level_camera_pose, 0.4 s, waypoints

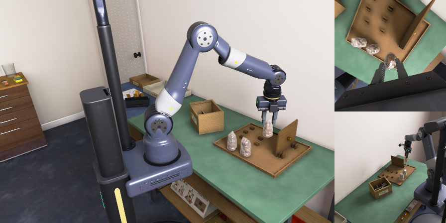R 398 571 1002, 2 99 12, 100 -1 -9, 31. Base. Camera 782, -4 43 90, 100 9 0
R599643501502599512600499491031 B500500500

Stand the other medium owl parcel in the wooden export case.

R581639537504599512596499471020
